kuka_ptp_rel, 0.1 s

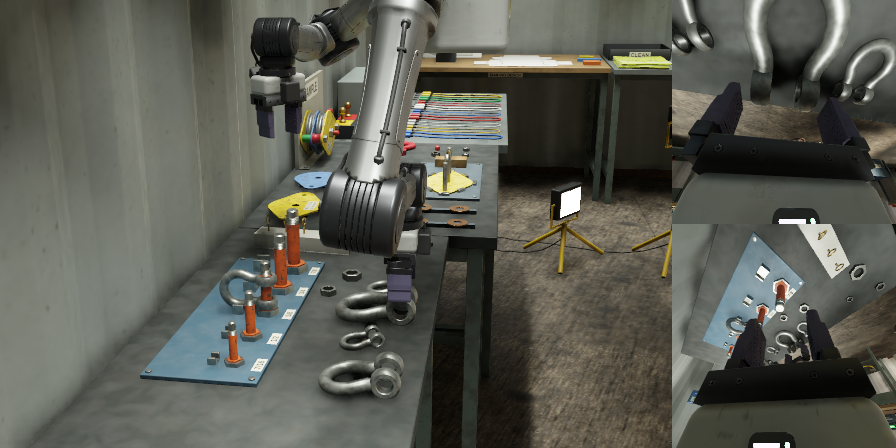R joints 48 43 -76 134 58 -98 127, 321 -147 278, 0 1 -100, -67 -74 0, 52. L joints 11 33 -97 121 7 -87 95, 70 92 63, 0 0 -100, -1 -100 0, 94. Torso joints 762. Base. Camera -12 1426 597, 14 -94 -31, -99 -14 -2

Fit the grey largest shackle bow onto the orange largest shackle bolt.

L: PTP_REL {A1 -0.13, A2 -0.41, A3 -0.07, A4 -2.29, A5 -0.10, A6 1.87, A7 -0.11}
